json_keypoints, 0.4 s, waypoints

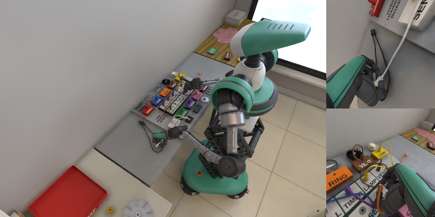R 405 -60 881, 33 15 -93, 40 -92 0, 8, tips 17 30 106, 18 64 108, 6 44 74, -10 41 64, -22 40 58. L 315 397 828, 6 42 -91, -99 16 1, 2, tips 17 -34 106, 18 -58 108, 7 -45 62, -10 -43 56, -22 -41 51. Base. Camera -98 951 1942, 37 -55 -75, -83 -56 0
{"right": {"points": [364.9, -77.1, 992.7, 399.4, -46.8, 880.9, 410.6, -72.7, 880.9], "thumb": [17.4, 30.4, 106.4], "index": [17.6, 63.6, 107.7], "middle": [6.0, 43.6, 73.5], "ring": [-9.9, 41.1, 64.0], "little": [-21.7, 39.7, 57.9]}, "left": {"points": [307.6, 346.6, 936.5, 303.6, 398.3, 827.7, 325.6, 394.9, 827.5], "thumb": [17.4, -34.4, 106.2], "index": [18.4, -58.2, 108.2], "middle": [6.5, -45.1, 62.4], "ring": [-9.8, -42.9, 55.7], "little": [-21.7, -41.4, 51.2]}, "base": [0.0, 0.0, 0.000]}

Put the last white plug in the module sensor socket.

{"right": {"points": [377.0, -71.1, 1004.6, 394.0, -48.9, 887.0, 405.0, -74.4, 887.1], "thumb": [16.9, 30.6, 106.0], "index": [17.2, 63.2, 107.6], "middle": [5.7, 43.7, 73.8], "ring": [-9.9, 40.1, 65.6], "little": [-20.8, 39.6, 59.4]}, "left": {"points": [307.2, 346.9, 936.2, 304.2, 398.4, 827.4, 324.3, 395.3, 827.2], "thumb": [18.5, -38.9, 104.5], "index": [19.3, -53.0, 105.8], "middle": [6.6, -45.1, 62.3], "ring": [-9.9, -42.3, 55.9], "little": [-21.4, -41.4, 51.2]}, "base": [0.3, 0.0, 0.000]}
